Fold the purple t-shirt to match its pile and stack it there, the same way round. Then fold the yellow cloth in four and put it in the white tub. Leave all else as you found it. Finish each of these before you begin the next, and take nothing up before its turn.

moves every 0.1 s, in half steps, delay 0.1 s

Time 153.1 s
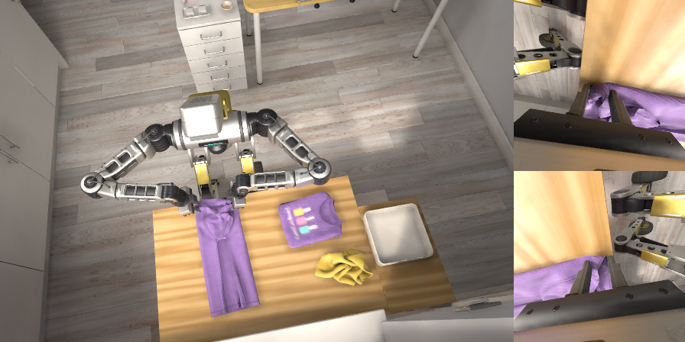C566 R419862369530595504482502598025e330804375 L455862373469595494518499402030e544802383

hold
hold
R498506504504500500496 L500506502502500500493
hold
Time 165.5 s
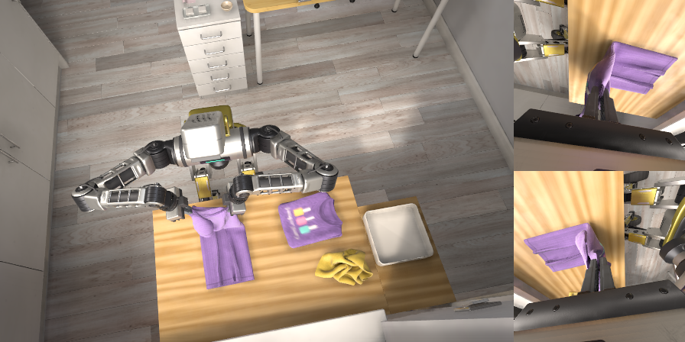C566 R421814350530595506482499598005e337784356 L459814351470595495518501402006e544780368

R506502481498500500500 L505504489498500500500
R507502475 L506504485
R508502469498500500500 L506506481498500500500
R508502463496500500500 L507510475498500500500
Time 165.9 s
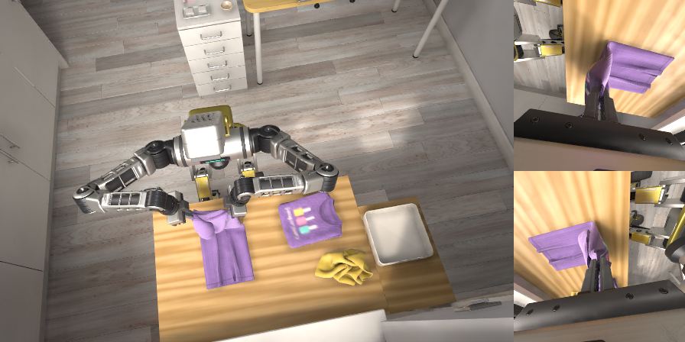C566 R423814345530595505482500598005e339785354 L460815348470595494518499402006e544781368

R509504457 L509512471496500500500
R511504455496500500500 L510512469
R511506453496500500500 L510514467496500500500
R511506453496500500500 L510514467
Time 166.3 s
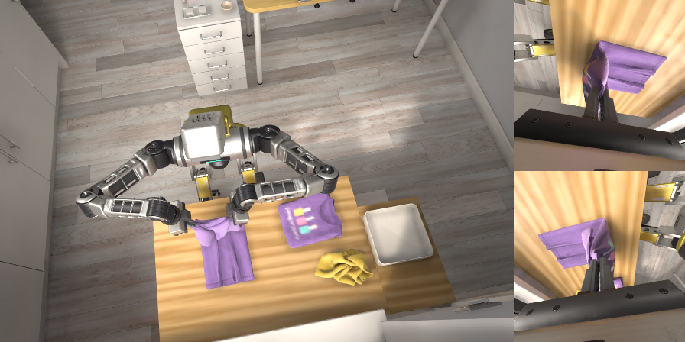C566 R425815335530595503482503598005e342786351 L462818342470595492518497402006e545784368

R511508455496500500500 L510516467496500500500
R511510455496500498500 L510518465
R511512457e513502489 L510518463
R509516457498500500500e518500488 L511518461
